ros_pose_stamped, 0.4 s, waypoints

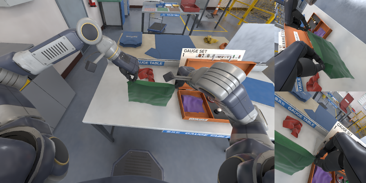R 431 -155 267, 20 0 -98, 98 -5 20, 0, tips 16 38 125, 17 51 126, 6 45 63, -10 43 56, -22 42 51. L 431 68 281, 21 1 -98, 10 99 3, 0, tips 15 -47 124, 15 -60 126, 6 -45 63, -10 -43 56, -22 -42 51. Base. Head 5 52. Camera 108 7 606, 61 5 -79, 9 -100 0
right_pose: {position: {x: 0.4307, y: -0.1548, z: 0.2669}, orientation: {x: 0.720, y: 0.686, z: 0.074, w: 0.071}}
right_gripper: {position: 0.0000}
right_thumb: {thumb_x: 0.0157, thumb_y: 0.0380, thumb_z: 0.1252}
right_index: {index_x: 0.0166, index_y: 0.0513, index_z: 0.1256}
right_middle: {middle_x: 0.0064, middle_y: 0.0447, middle_z: 0.0630}
right_ring: {ring_x: -0.0104, ring_y: 0.0430, ring_z: 0.0558}
right_little: {little_x: -0.0219, little_y: 0.0417, little_z: 0.0511}
left_pose: {position: {x: 0.4309, y: 0.0677, z: 0.2813}, orientation: {x: 0.054, y: 0.993, z: 0.011, w: 0.104}}
left_gripper: {position: 0.0000}
left_thumb: {thumb_x: 0.0146, thumb_y: -0.0474, thumb_z: 0.1241}
left_index: {index_x: 0.0154, index_y: -0.0604, index_z: 0.1259}
left_middle: {middle_x: 0.0064, middle_y: -0.0454, middle_z: 0.0628}
left_ring: {ring_x: -0.0100, ring_y: -0.0432, ring_z: 0.0558}
left_little: {little_x: -0.0219, little_y: -0.0419, little_z: 0.0510}
base: {forward: 0.0000, left: 0.0000, turn_left: 0.000}
head: {pan: 0.088, tilt: 0.908}

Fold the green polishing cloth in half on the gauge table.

right_pose: {position: {x: 0.4308, y: -0.1550, z: 0.2670}, orientation: {x: 0.720, y: 0.686, z: 0.074, w: 0.071}}
right_gripper: {position: 0.0005}
right_thumb: {thumb_x: 0.0189, thumb_y: 0.0697, thumb_z: 0.1106}
right_index: {index_x: 0.0228, index_y: 0.0213, index_z: 0.1096}
right_middle: {middle_x: 0.0064, middle_y: 0.0447, middle_z: 0.0629}
right_ring: {ring_x: -0.0107, ring_y: 0.0427, ring_z: 0.0557}
right_little: {little_x: -0.0211, little_y: 0.0409, little_z: 0.0517}
left_pose: {position: {x: 0.4309, y: 0.0679, z: 0.2813}, orientation: {x: 0.053, y: 0.993, z: 0.011, w: 0.103}}
left_thumb: {thumb_x: 0.0188, thumb_y: -0.0742, thumb_z: 0.1108}
left_index: {index_x: 0.0214, index_y: -0.0313, index_z: 0.1117}
left_middle: {middle_x: 0.0063, middle_y: -0.0446, middle_z: 0.0632}
left_ring: {ring_x: -0.0101, ring_y: -0.0434, ring_z: 0.0557}
left_little: {little_x: -0.0215, little_y: -0.0419, little_z: 0.0510}
base: {forward: 0.0000, left: 0.0001, turn_left: 0.000}
